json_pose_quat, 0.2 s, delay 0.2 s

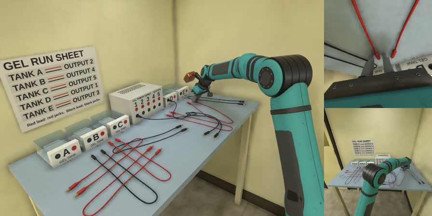R 674 -658 20, 45 -21 -87, 42 91 0, 25. Camera 258 506 505, 46 -80 -40, -88 -47 -7
{"arm": {"position": [0.674, -0.658, 0.020], "rotation": [0.252, 0.207, 0.944, -0.054], "gripper": 0.025}}

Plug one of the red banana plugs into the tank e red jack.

{"arm": {"position": [0.675, -0.659, 0.015]}}
